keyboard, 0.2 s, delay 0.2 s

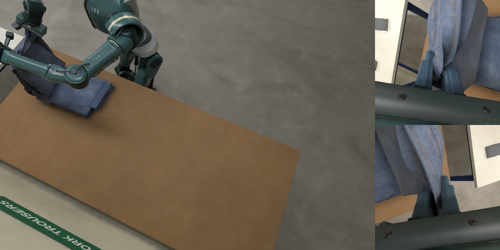R -790 840 741, -62 78 -13, -77 -56 31, 12. L -829 842 634, -36 78 50, 77 55 -31, 13. Base. Camera 1181, 0 95 32, 100 0 0

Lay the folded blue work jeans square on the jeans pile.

R> d17 f13 s8 l1 x6 L> d17 f14 s8 x7
